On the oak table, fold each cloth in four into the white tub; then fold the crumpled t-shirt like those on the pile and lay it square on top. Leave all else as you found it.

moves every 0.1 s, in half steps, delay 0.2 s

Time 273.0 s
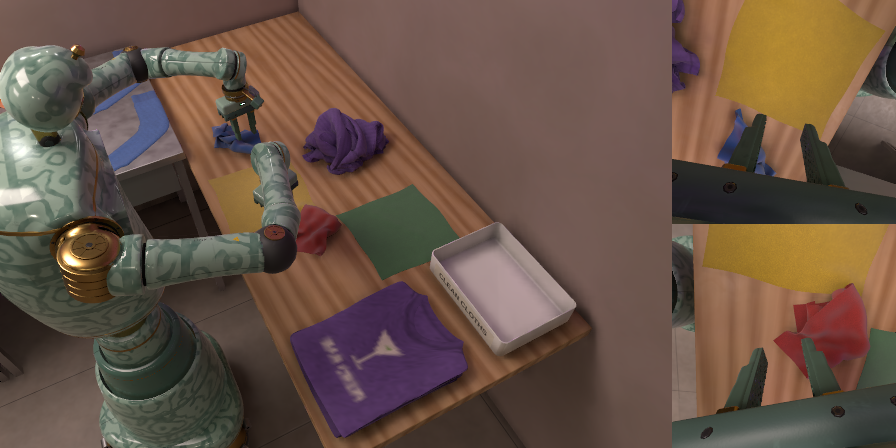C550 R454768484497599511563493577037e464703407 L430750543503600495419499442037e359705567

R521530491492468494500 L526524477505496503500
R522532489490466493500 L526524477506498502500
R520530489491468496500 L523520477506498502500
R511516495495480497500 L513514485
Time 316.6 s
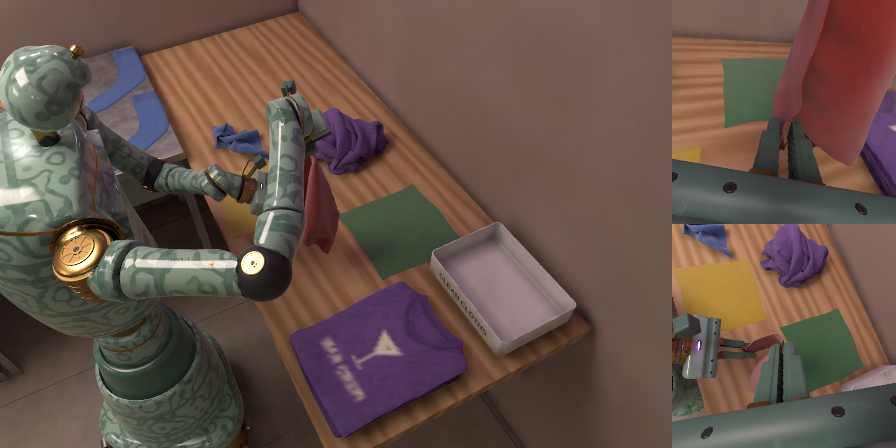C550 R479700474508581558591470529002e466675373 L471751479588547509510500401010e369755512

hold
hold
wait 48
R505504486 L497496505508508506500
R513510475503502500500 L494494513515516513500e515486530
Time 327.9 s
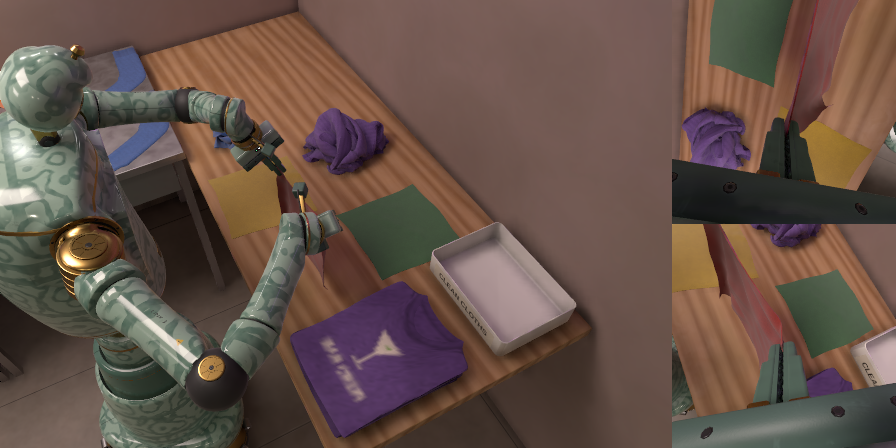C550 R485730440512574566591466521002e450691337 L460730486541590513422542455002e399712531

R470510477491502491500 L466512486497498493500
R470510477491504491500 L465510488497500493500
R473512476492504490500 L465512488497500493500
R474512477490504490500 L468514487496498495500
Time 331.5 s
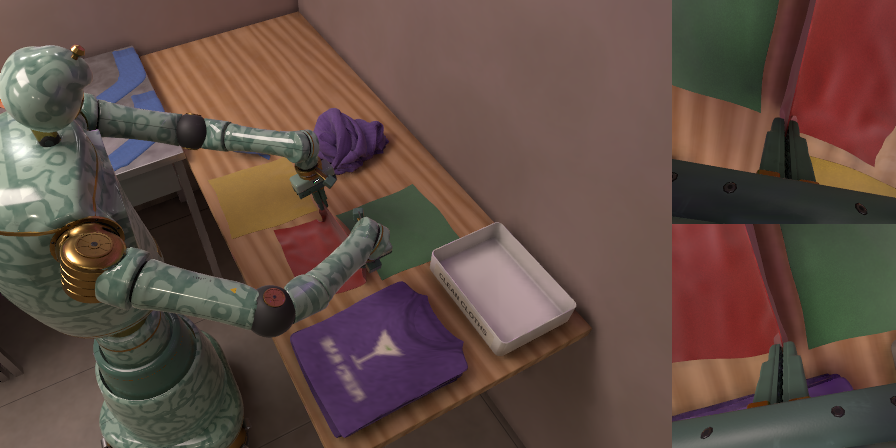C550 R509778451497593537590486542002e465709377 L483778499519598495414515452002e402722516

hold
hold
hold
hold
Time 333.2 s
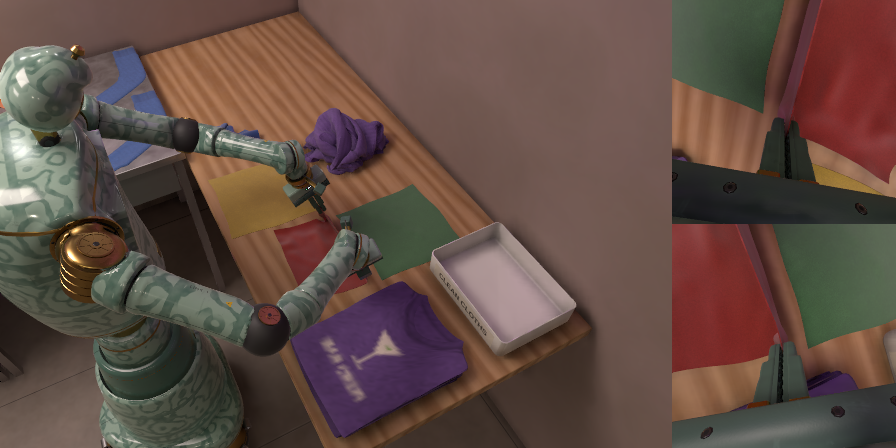C550 R506780449514589543589470534002e462711366 L481781499535594503418532453002e394730522

R471504489506508485500 L476504493508500486500
R472502490506508485500 L476504493508500486500
R472504490503508485500 L476504493508500486500
R472504490503508485500 L476504493506500485500
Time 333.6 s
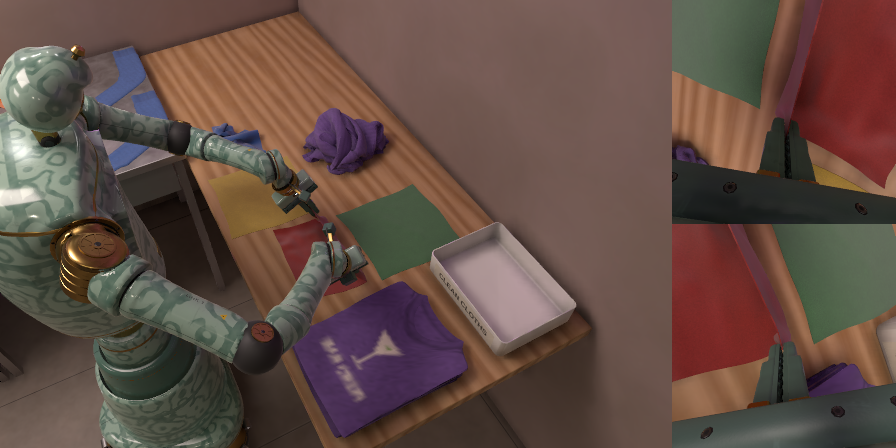C550 R501781448526585546587459527002e459711359 L477781497545589508422543455002e387736526

R472502490506508485500 L477502494506500485500
R471502489506506485500 L475504490508500486500
R469506488503506485500 L472504490506500487500
R466508489501508484500 L472506490506502487500
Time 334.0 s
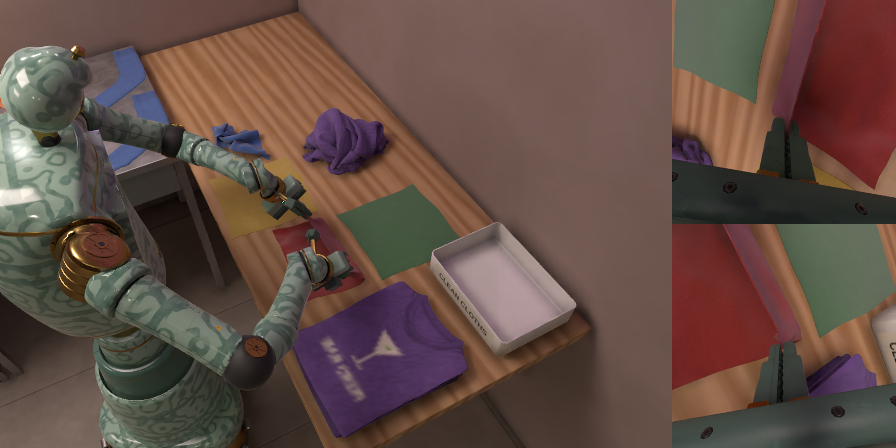C550 R496782446537580547583449521002e456714353 L472782496554583513427554457002e381740529

R466508489501508484500 L471508492506502487500
R466508489500508486500 L471508492505500486500
R466508489500508486500 L470508491505500486500
R465508490500508486500 L471508492506502487500
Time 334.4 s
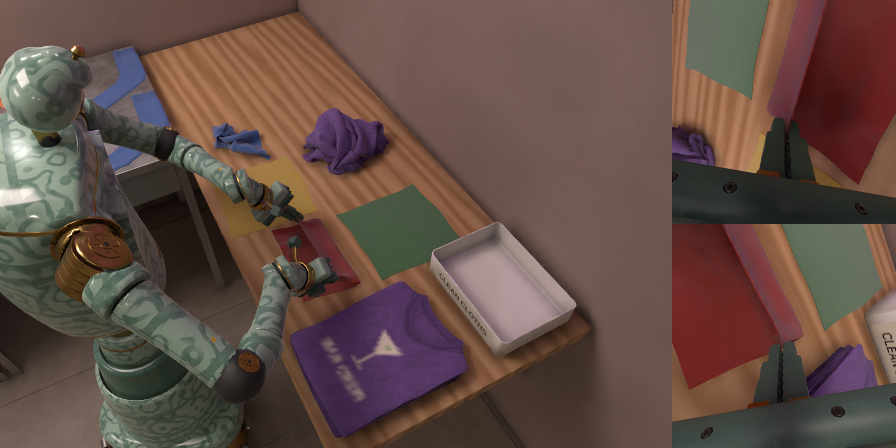C550 R489783443548574547578440515002e451719349 L467783494562577516433563460002e375744530

R468510490502506487500 L474508492505502489500
R472510490504504491500 L477510491503500492500
R474512489503504492500 L479510492503500492500
R474512489503504492500 L479510492503500492500
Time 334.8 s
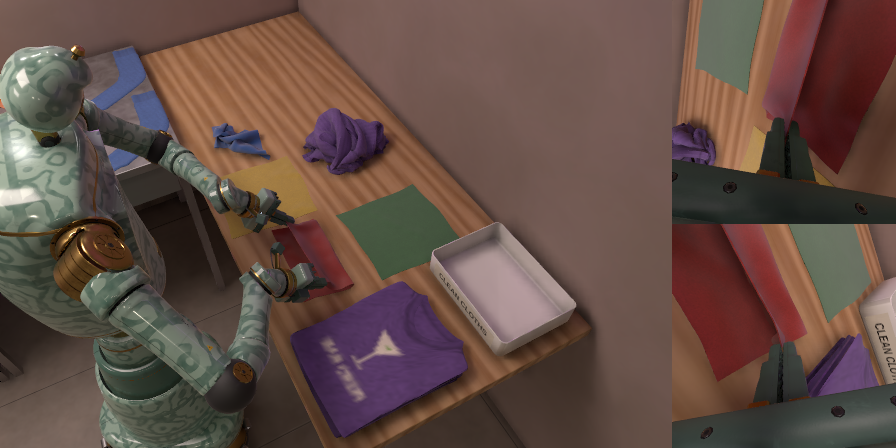C550 R481785441559568544572431510002e447724348 L460785492570569519439571464002e369747531

R472514490503504492500 L480510493503500492500
R475512490502502494500 L480512493505500493500
R485508494501502496500 L486506495
L494502498
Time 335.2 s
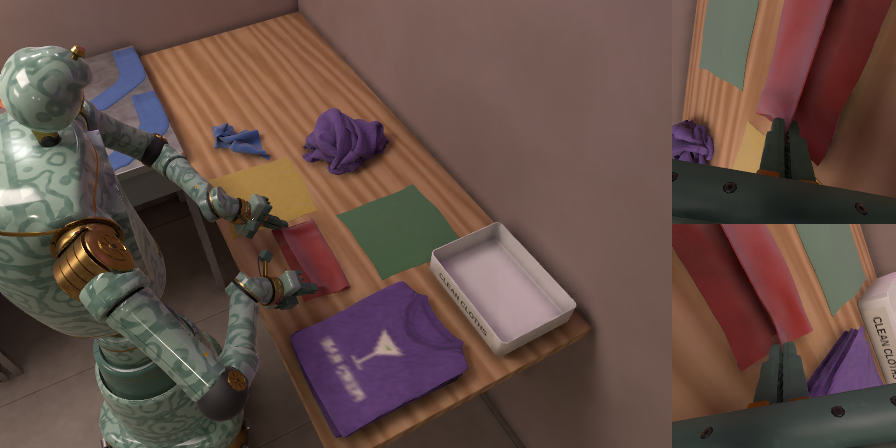C550 R476787439564563544568427507002e443728346 L456787490573565520443575465002e365750531

hold
hold
hold
R497502498502500497500 L497500500501500496500
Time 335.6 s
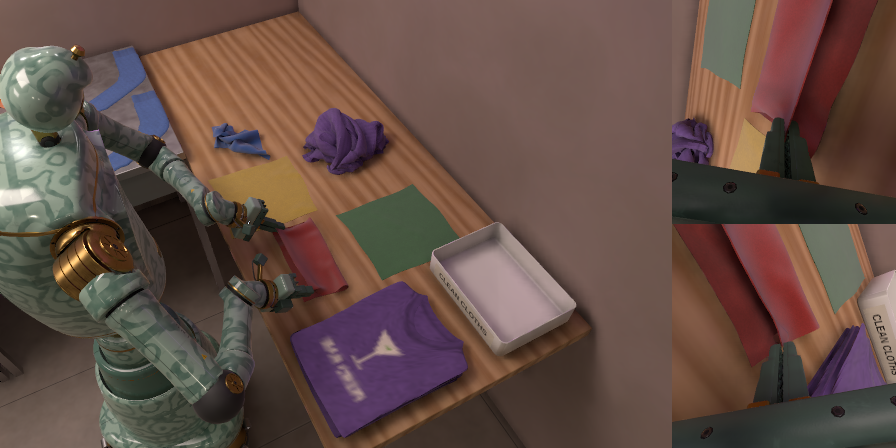C550 R474788438565562544567426506002e442730346 L454788490574564521444576466002e363751530

R492508497502502494500 L494504501503500492500
R491510496503502492500 L493506503503500492500
R492508497503502492500 L493504503503498492500
R497504498502502494500 L496502502502498494500
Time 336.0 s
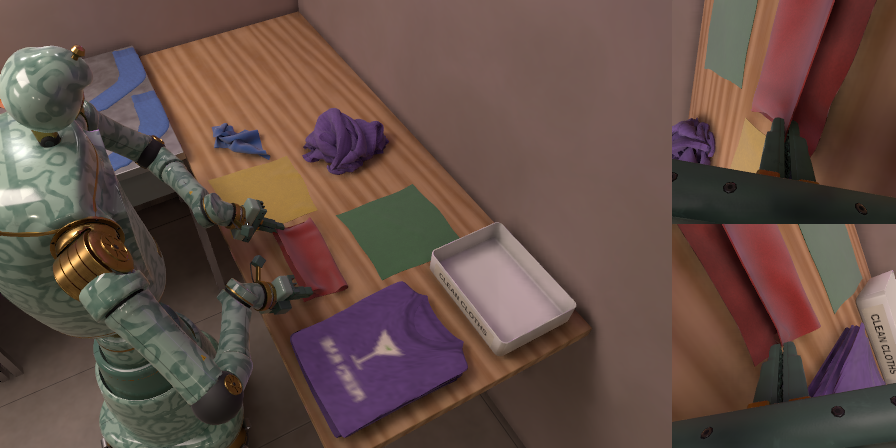C550 R473789438567560544565424505002e441731346 L454789490576561521446578467002e362751531

L497502500
hold
hold
R498498499500500500514 L499498502500500500514
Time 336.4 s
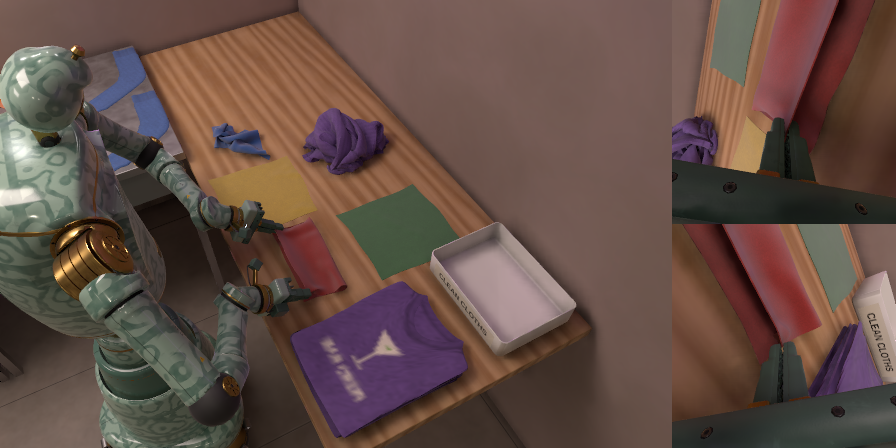C550 R472790437569557544562422503002e439732346 L453789490578558523450580468002e361752530

hold
L500496500
hold
hold
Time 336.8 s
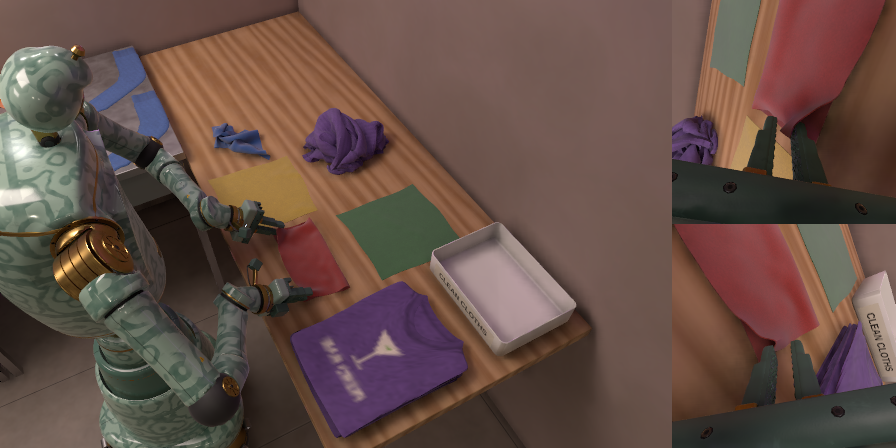C550 R472790437569557544562422503016e439732346 L453789490578558523450580468016e361752531

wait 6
R499498502
hold
hold
hold
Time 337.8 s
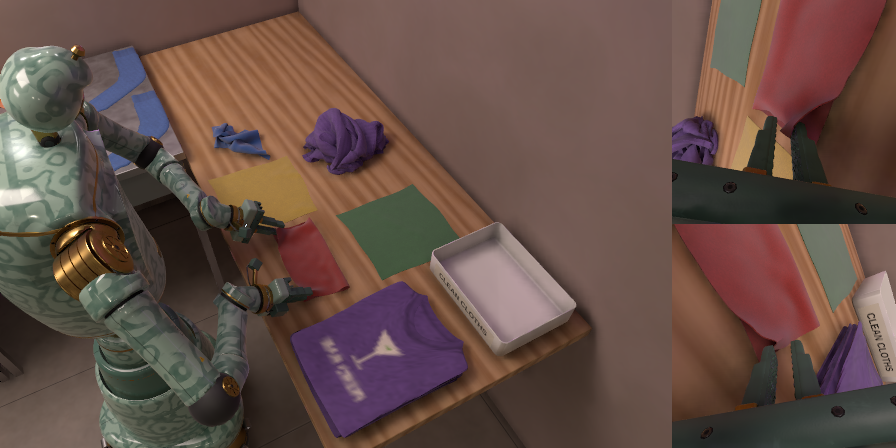C550 R472790437569557544562422503016e439732346 L453789490578558523450580467016e361752531

R491498496 L489498495
R481496492500500500503 L480496491e492500501
R475496490 L475496490
R477496491 L476496493500500500503
R480492491499500504500 L474492492499500504500
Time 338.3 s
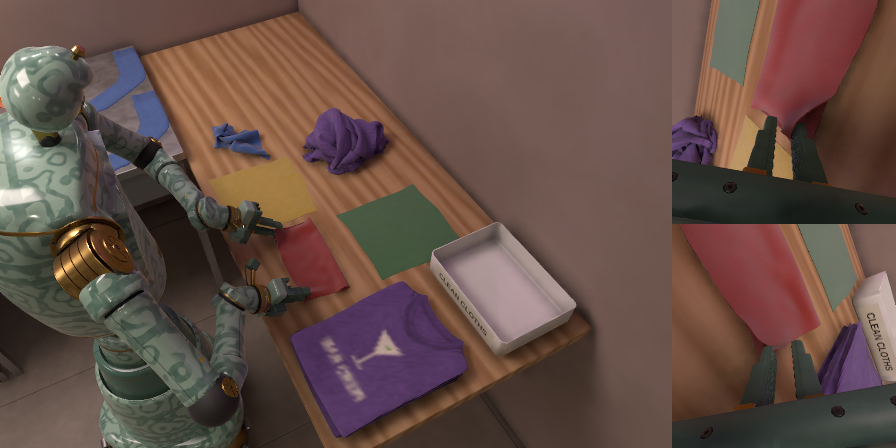C550 R470790437569557544562422503019e438732345 L451789489578558523450580467016e360752531

R481488492498498506500 L476486493497502508500
R481486492497498508500 L477484491497502508500
R480486493496498509500 L477486494497502508500
R481484492496498509500 L476486493496500509500
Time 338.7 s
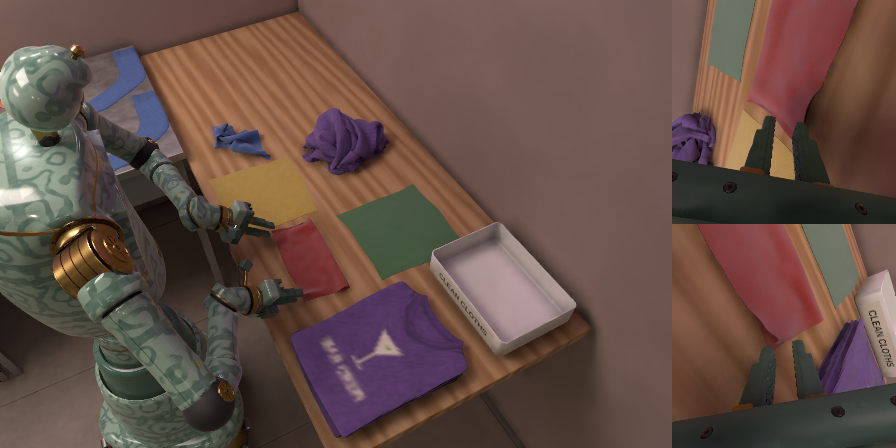C550 R466788435568559544564423504019e437731343 L446787488577560522447578467019e357752531

R483486493497498508500 L477486494496500509500
R489490495 L486490495
R497496498499498502500
hold
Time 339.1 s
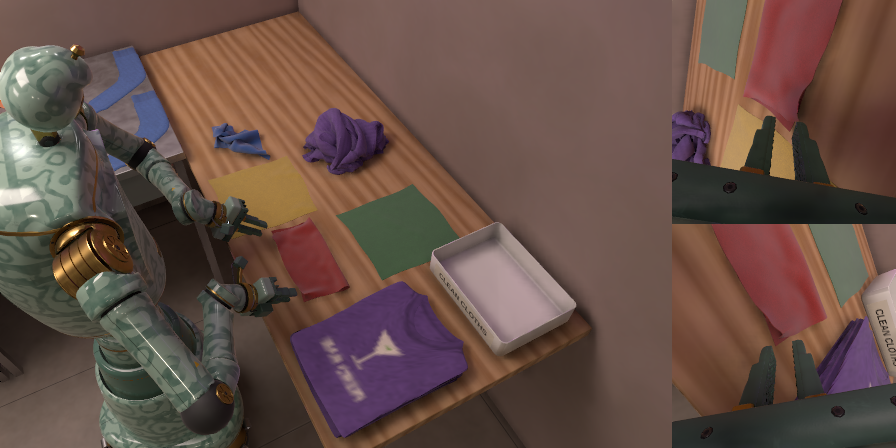C550 R462785433563564544569428507019e438729341 L441784486573566519443574465019e355753531

hold
R500496510490490503507e518490510 L496492509495500504503
R502490518481480503512 L491486516491500506500
R506488523475474504500 L491482520488500506500
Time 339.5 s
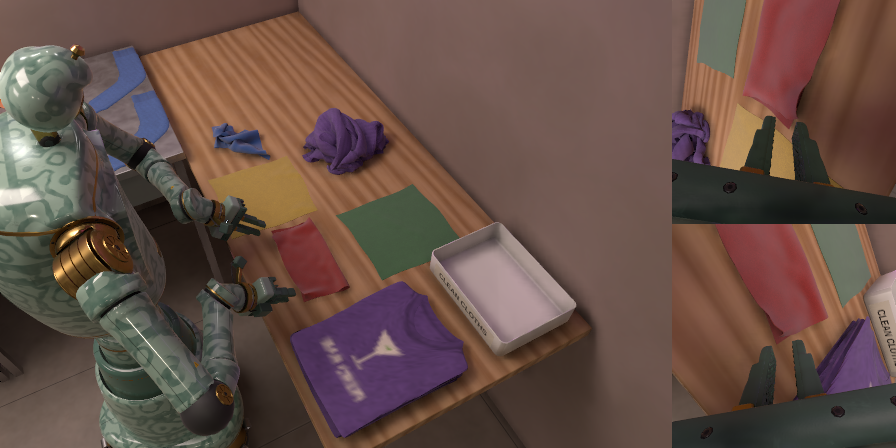C550 R462785433562565544569428508019e438728340 L440784486572566519442574465019e354753531

R505490521474472506506 L491482520487498508500
R505490521475474507500 L492482521487498508500
R503488519477474506506 L491484520487500508503
R503488519475474504500 L491482520488500506500
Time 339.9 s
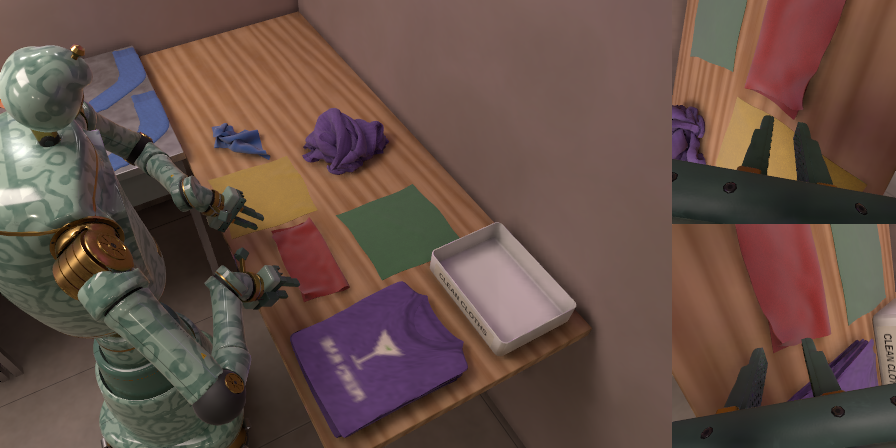C550 R462783437553573543568433531037e444724344 L439780490569571514439568459022e353751535

R503488519475474504506 L491482520488498506500
R505488521477474506500 L491482520487498508500e496480527
R505488521477474506505 L491484520487498508503
R505488518475474504500 L491482520488500506500
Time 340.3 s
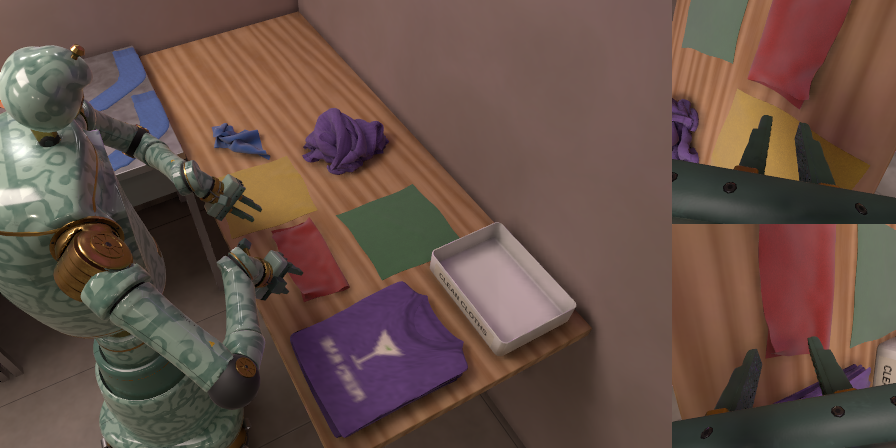C550 R463781441542582538562443555049e450721350 L437777494565575508436561453025e351748540

R505488518474474506506 L491482520488500506500
R505488518475474507500 L491482520489500509500
R505490518477474506505 L492482519487498508503
R505498521481472503500 L495486518488500506500
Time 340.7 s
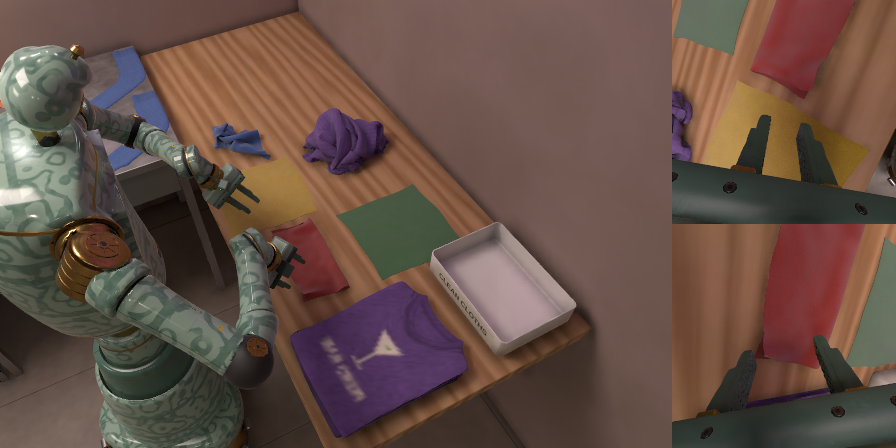C550 R464779445533589531552455572060e456718358 L435774498562579502434554448028e349744546

R506506526485470504505 L496490517491502506500
R506510526487470505500 L497492515492504504500
R507510525489468505505 L499490516492504504500
R507510525489468505500 L499490516492504504500
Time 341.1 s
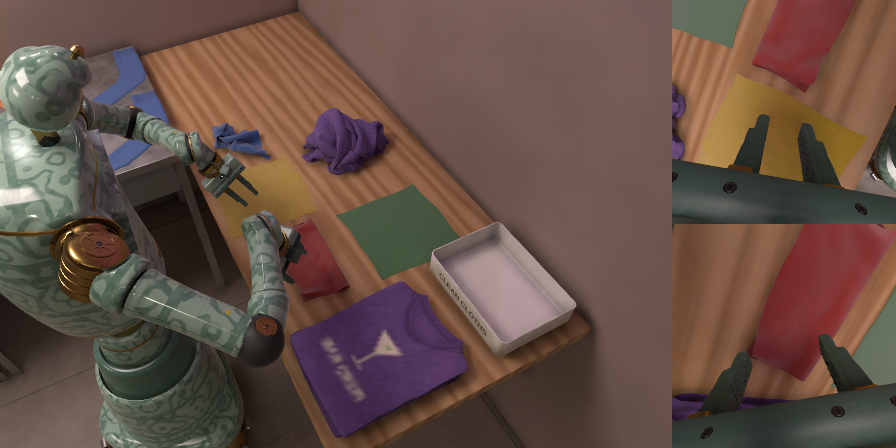C550 R466778450523595522535471589070e460715366 L433770502557582495431545444031e348740550

R506510526489468505505 L499490516489504505504
R504510525488470504500 L497492515489504505500
R506510523488470504505 L497492515492504504500
R507510525488470504500 L499490516492504504500
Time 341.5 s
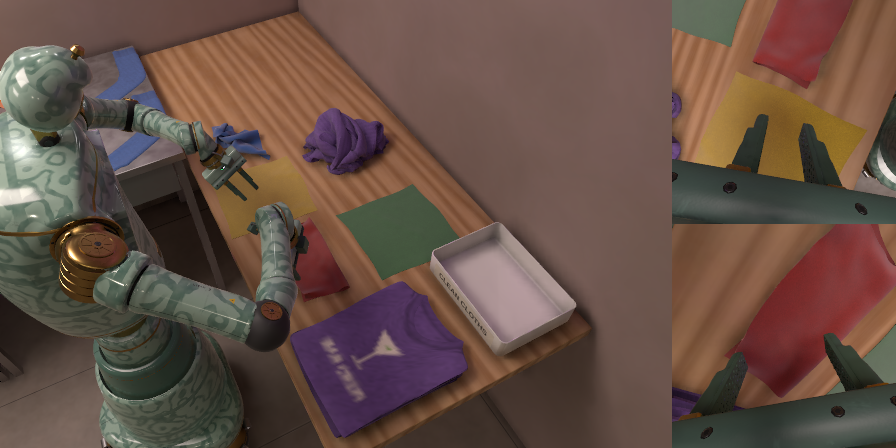C550 R467781454516597519516478596080e462715373 L433769505555583489428540443033e346736554

R507510525489470505505 L499490516490504503500
R506510526489468505500 L497490515490504503500
R506510523489468505505 L497490515491504506503
R506510523488470504500 L499490516491504506500
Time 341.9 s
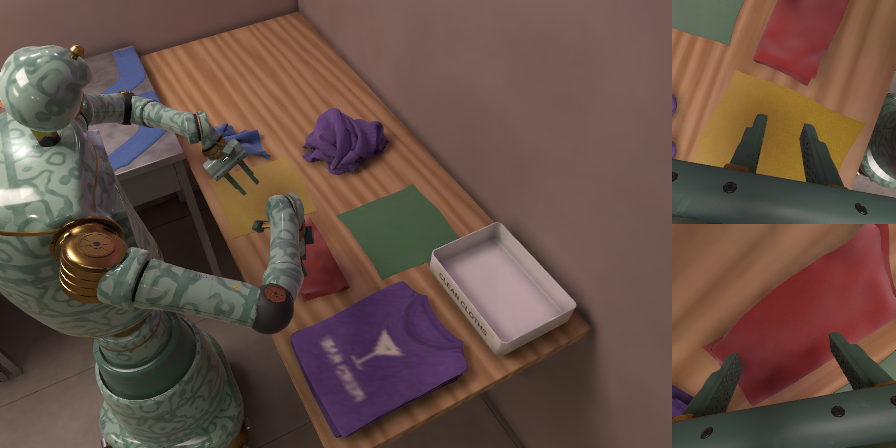C550 R469783460508599512492488599090e463715382 L433767509551584481425533443035e344733557

R507510525488470504505 L499490516490504503500
R507510525488468504500 L496490517490504503500
R507510522489470505500 L497490515492504504500
R504516512493482503500 L499494509495502504500
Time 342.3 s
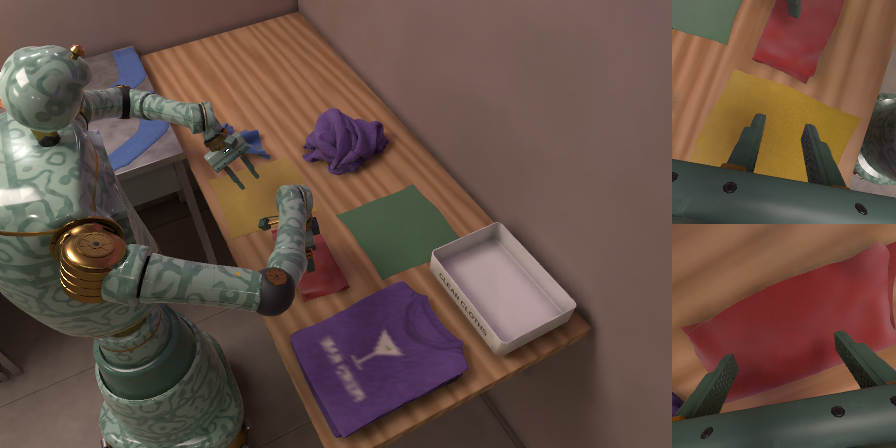C550 R470786465503600506472495596100e463716392 L433765512548584475422527443038e343729560

R502522504
R500526500
R498526499
R500524500
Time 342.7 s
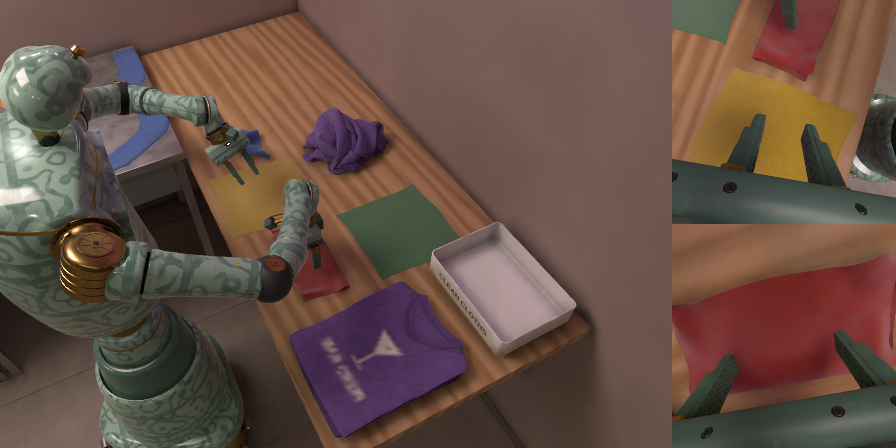C550 R471789469500600500456500590100e461717399 L432764515545584469421522443038e342727561

R500522500
R498514499
hold
hold
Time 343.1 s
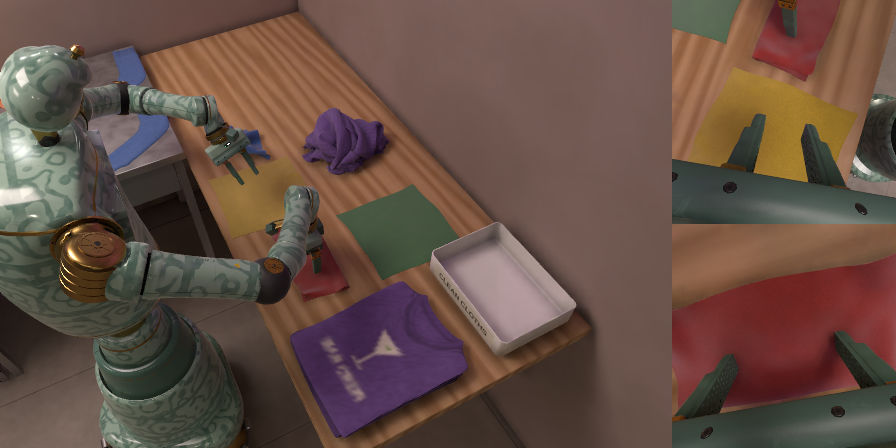C550 R471795469500600500456500590100e460720400 L432764515545584470421522443038e342727561

hold
R500500500
hold
R500500500
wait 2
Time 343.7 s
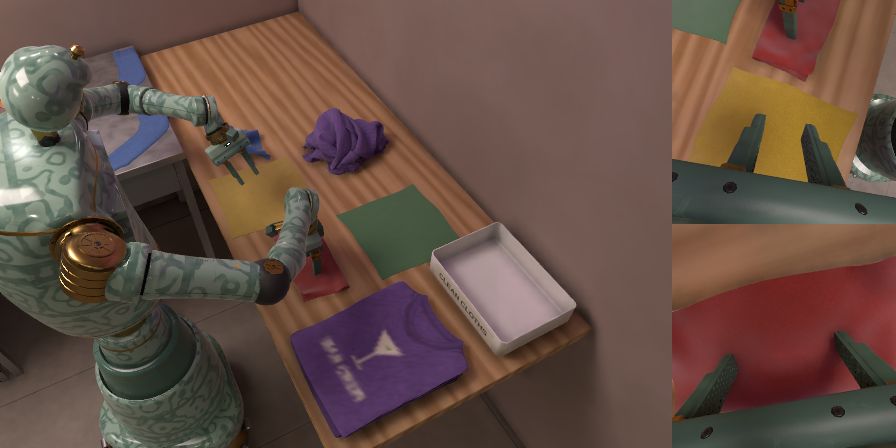C550 R471796469500600500456500590100e460720400 L432764515545584470421522443038e342727561

R498500499
hold
hold
R500500500
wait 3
R500500500
hold
R498500499
R498500499
hold
hold
R498500496500506500500
R497500490500514500500
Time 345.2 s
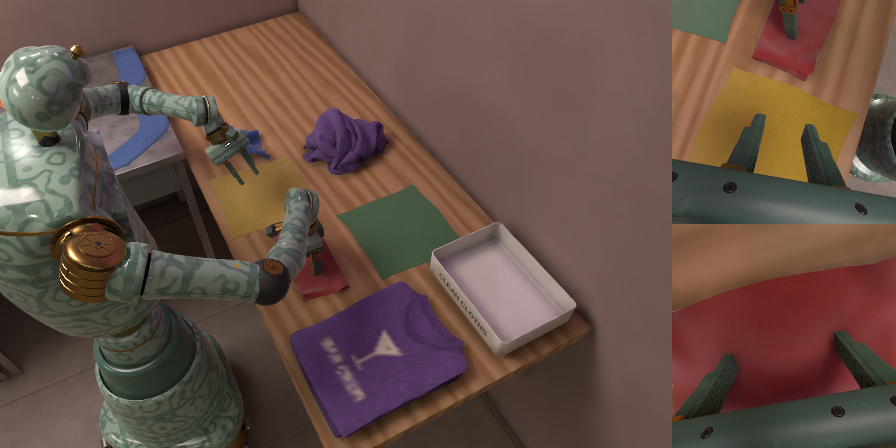C550 R471796469500600500456500590100e459721400 L432764515545584470421522443038e342727561

R496500485500522500500
R494500484500526500500e506492485
R493500483500526500500
R494498484500528500500
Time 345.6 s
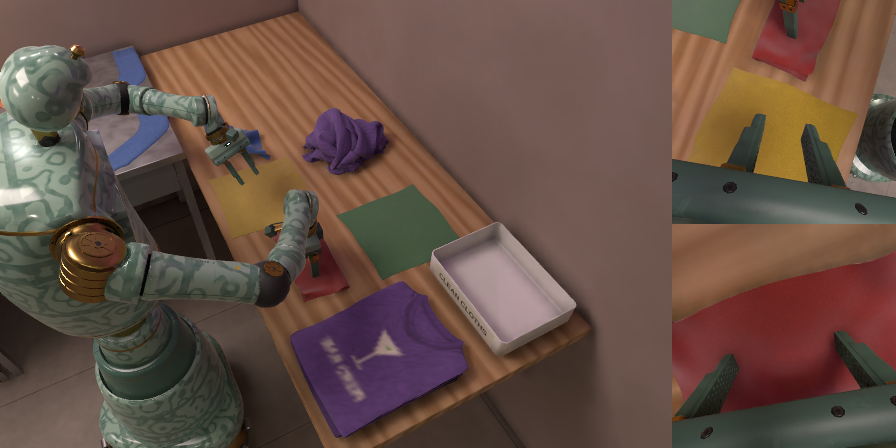C550 R471796467500600500465500594100e460721398 L432764515545584470421522443038e342727561

R494500481500528500500
R494500481500528500500
R493500483500526500500
R494500484500526500500
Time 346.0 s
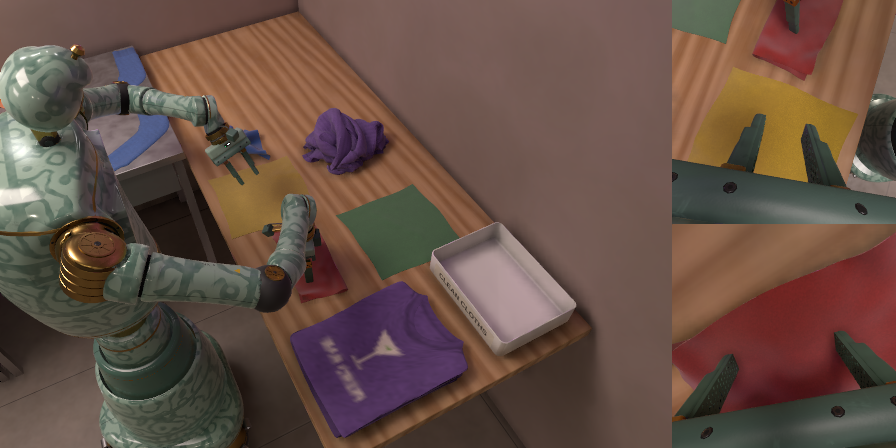C550 R469796463500600500484500599100e461720395 L432764515545584470421522443038e342727561

R494500484502526501500
R495500482502528501500
R494500481500528500500
R493500483500528500500
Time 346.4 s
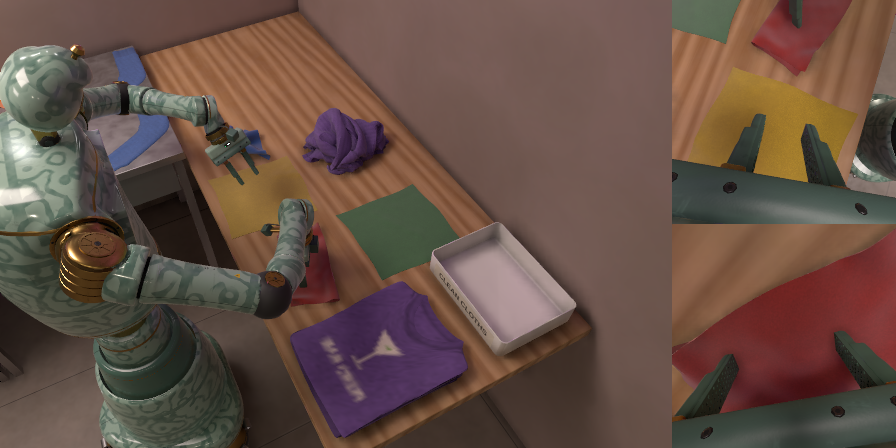C550 R468796460500600500504500600100e461719391 L432764515545584470421522443038e342727561

R493500483500528500500
R494500484500524500500
R495500489500514500500
R498500496500506500500
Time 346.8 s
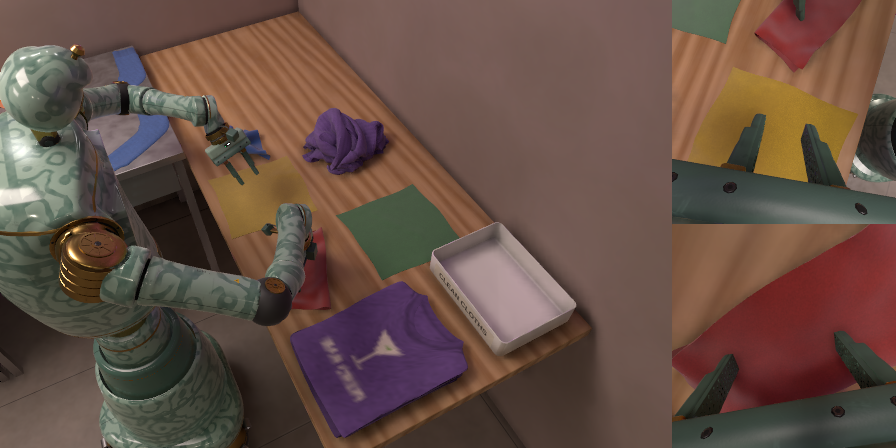C550 R467796456500600500524500597100e461719387 L432764515545584470421522443038e342727561

hold
hold
R497500493502510501500
R495500487502522501500
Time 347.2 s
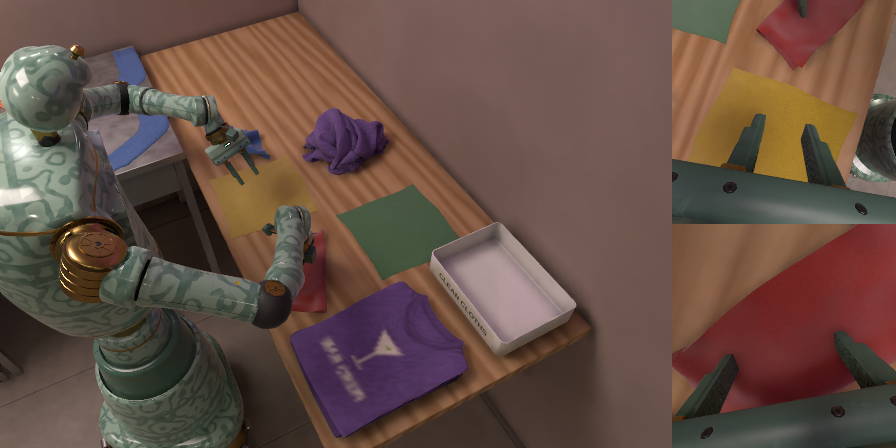C550 R466796455500600500531500595100e461719386 L432764515545584470421522443038e342727561

R494500484500526500500
R494500484500526500500
R494500484500526500500
R493500483500526500500
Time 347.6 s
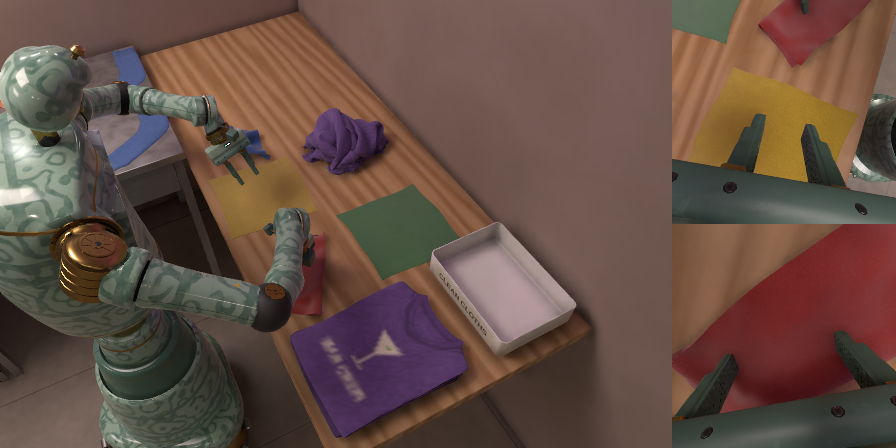C550 R466796453500600500543500591100e461719384 L432764515545584470421522443038e342727561

R493500483500526500500
R495500482500526500500
R494500484500526500500
R494502484500526500500
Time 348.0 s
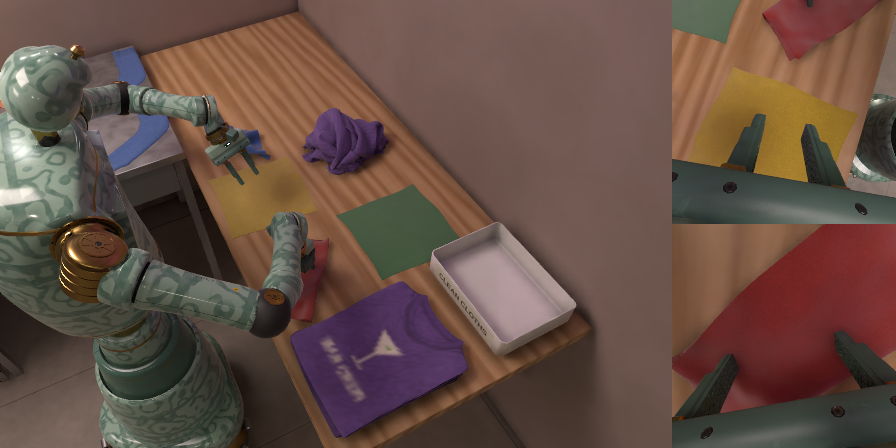C550 R464796449500600500559500581100e461719381 L432764515545584470421522443038e342727561

R494502484500526500500
R493500483503524500500
R493500483503524500500
R494502484500526500500
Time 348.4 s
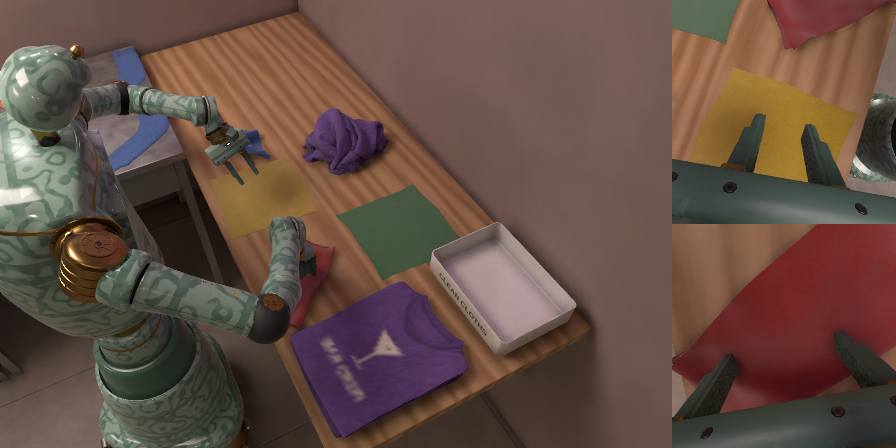C550 R464796446500600499574500568100e461718377 L432764515545584470421522443038e342727561

R494502484500526500500
R494502484500524500500
R497500490501516498500
hold
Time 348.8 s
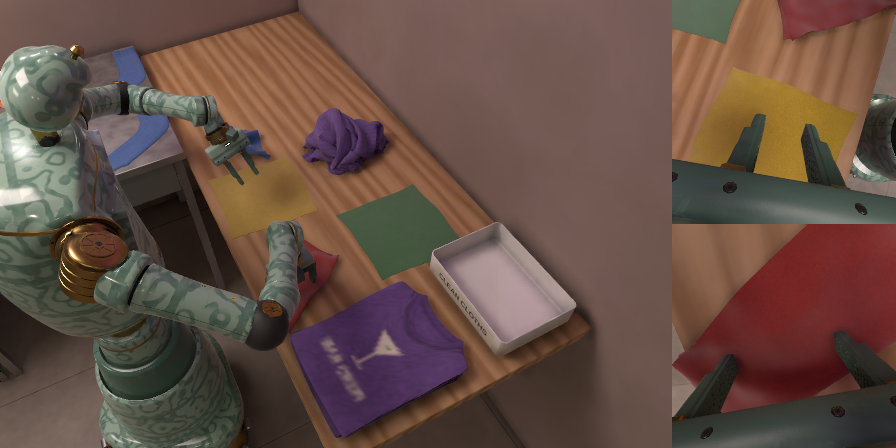C550 R462796443500600500583500555100e461718374 L432764515545584470421522443038e342727561

R500502500
hold
hold
R500502500499500502500
hold
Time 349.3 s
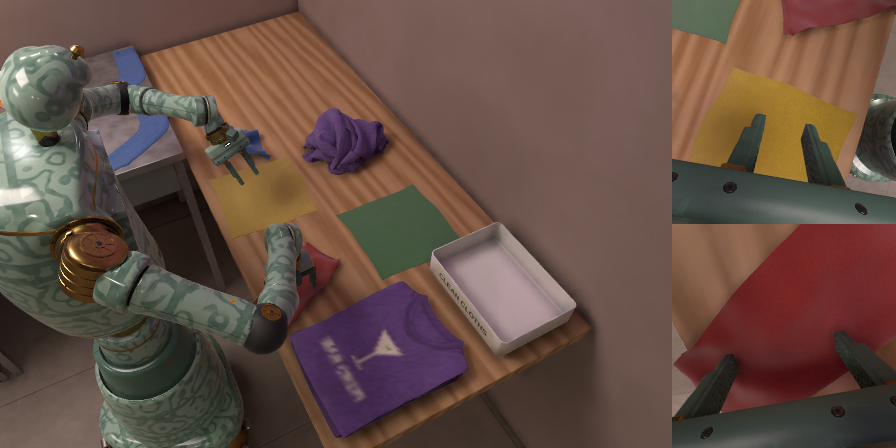C550 R462796441500600500588500547100e460718372 L432764515545584470421522443038e342727561

R497502498500504500500
R492502494500510500500
R490502490500514500500
R490502490500514500500
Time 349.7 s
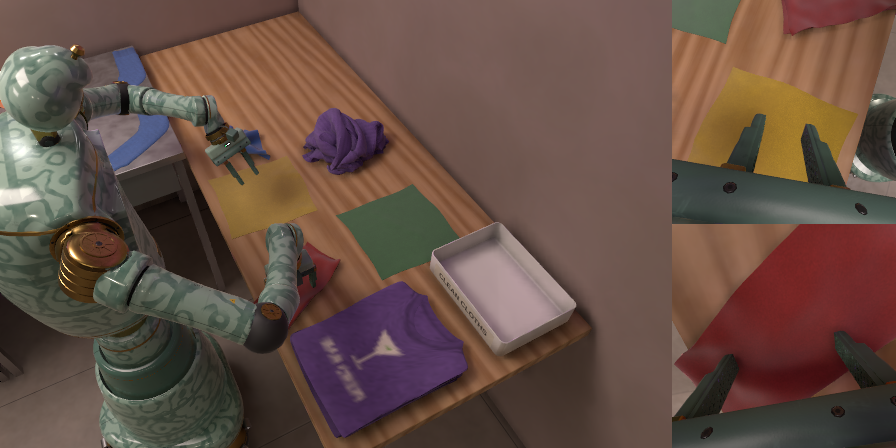C550 R462796441499600499589501546100e460718373 L432764515545584470421522443038e342727561

R490502490500514500500
R491502491500514500500
R491502491500514500500
R489502492500514500500
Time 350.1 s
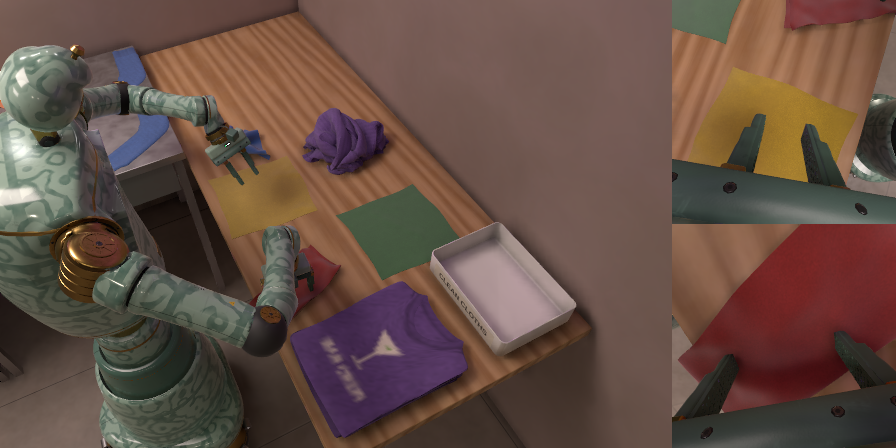C550 R460796439499600499593501536100e460718371 L432764515545584470421522443038e342727561

hold
hold
hold
hold
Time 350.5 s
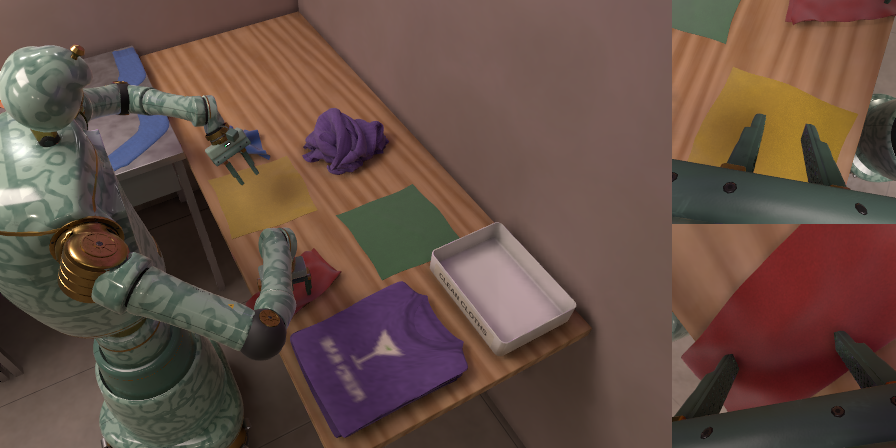C550 R458796438499600499596501528100e460718370 L432764515545584470421522443038e342727561

hold
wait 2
R498484499502498497494
R498466499503496492490
R498454499504496491500
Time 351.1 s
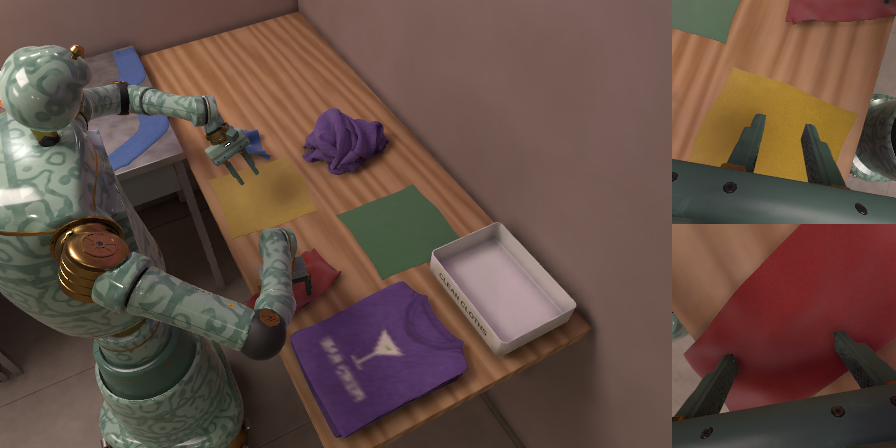C550 R458796438499600499596501528100e460718370 L432764515545584470421522443038e342727561

R496456499504494491493 L498498499
R486468488510490485500
R475480480518486478492
R465484473521484473500
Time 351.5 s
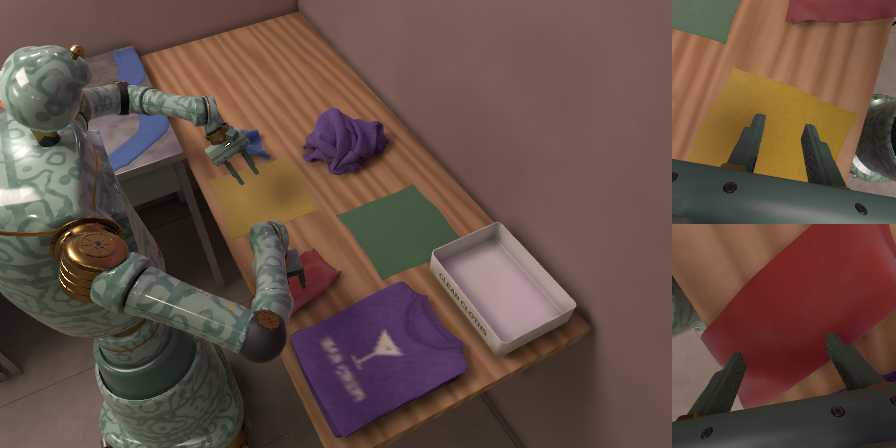C550 R457787438506600503595493531083e461714367 L432764515545584470421522443038e342727561

R464482475521484473493
R464484475523484474500
R466484476523486474492
R466482476521486473500
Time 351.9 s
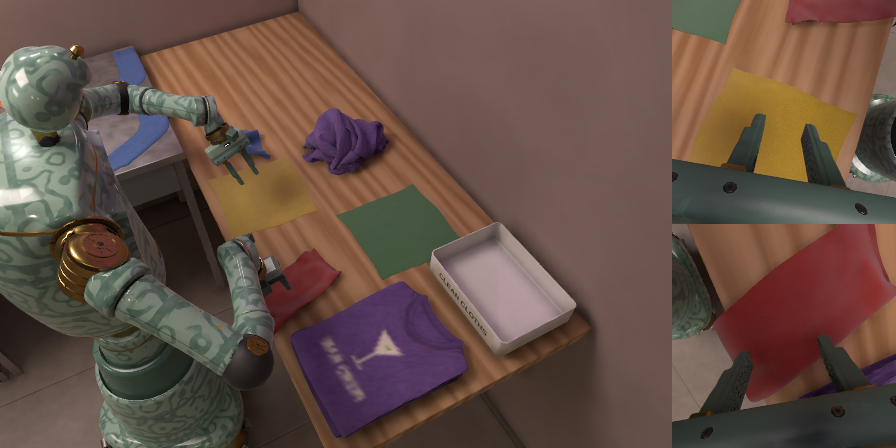C550 R451784433521596518589474538068e456714354 L432764514545584470421522443038e342727561

R467486477520486475497
R474502477518486474500
R477516477515488471497
R479520478513488470500
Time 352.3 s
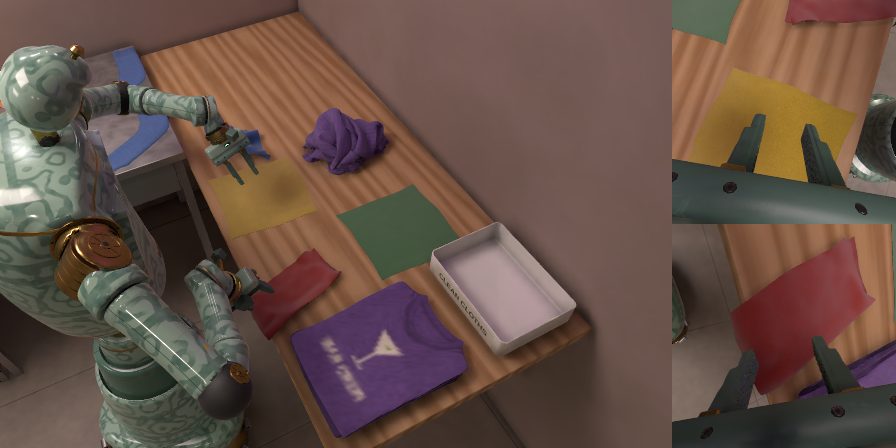C550 R444781428535587535578452541057e448715342 L432764515545584470421522443038e342727561

R481520479513490470497
R481520479513490470500e475512483
R479522481513488470497
R479522481514488473500
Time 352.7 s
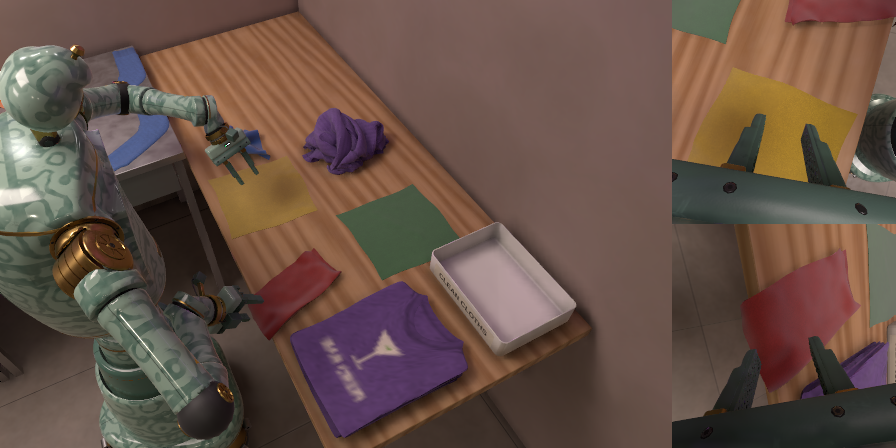C550 R439785423550572548561431540051e440718335 L432764515545584470421522443038e342727561

R478520480514490473497
R478520480512490472500
R478518482511490474500
R486510488509494484500
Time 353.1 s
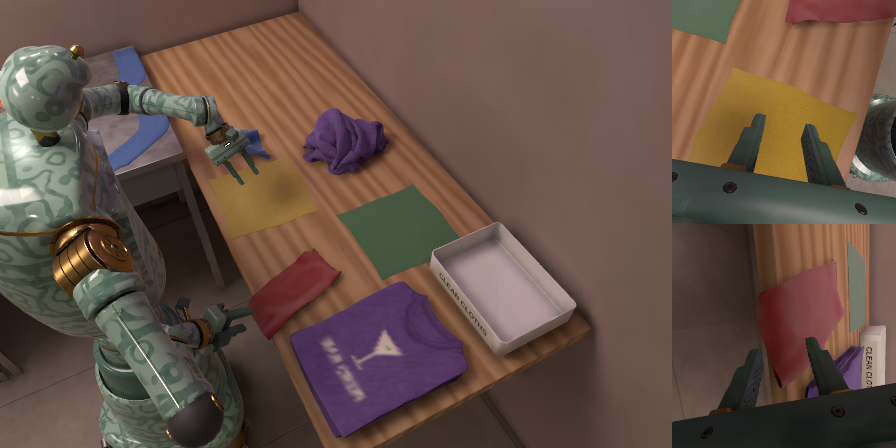C550 R435789418559556559542417536045e435721333 L432764515545584470421522443038e342727561

R495504497505498493500
hold
hold
R508504499500500500504
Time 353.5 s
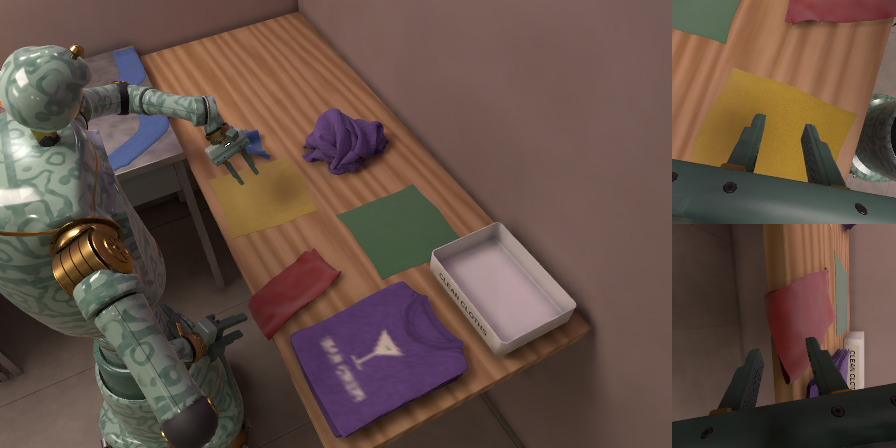C550 R433792417562546564532411533045e433724333 L432764515545584470421522443038e342727561

R515510496501500498509
R521514495502500497500
R519514497505502496504
R519512497505502496500
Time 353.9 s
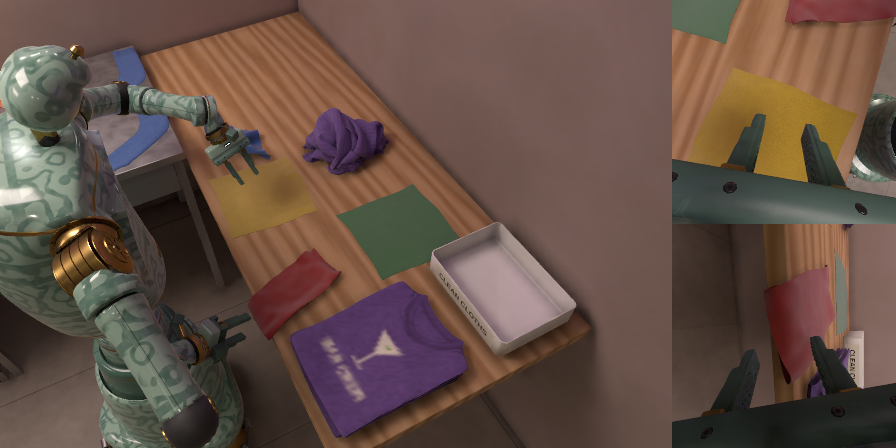C550 R435793416562546564532411533054e433724333 L432764515545584470421522443038e342727561

R519512497502502497504
R521514495502502497500
R519512497502500497500
R518508503
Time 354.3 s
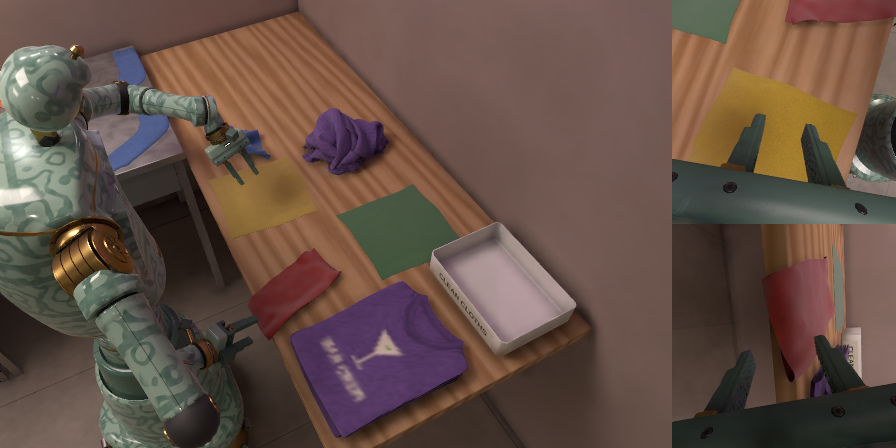C550 R439796415564542564530409530062e433725334 L432764515545584470421522443038e342727561

R518502510501500498497
R518498513
R520498514
R520498514e515498510
